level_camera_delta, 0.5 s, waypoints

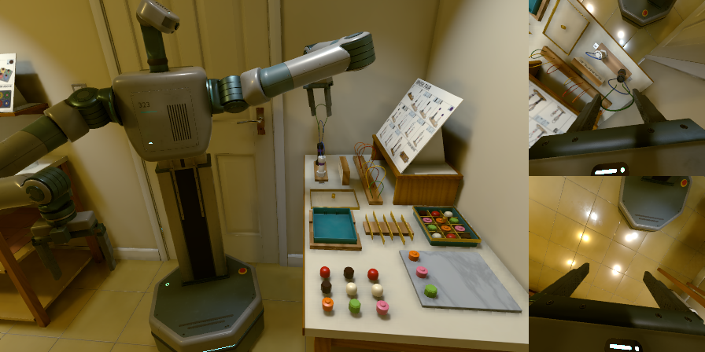R -516 557 602, 0 100 0, 98 0 18, 128. L 238 367 1334, 15 99 -1, -71 12 70, 73. Base. Camera 635, -3 45 89, 100 6 0

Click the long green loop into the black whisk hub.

R500500500500500500500 L499551499502500498490 B500500500
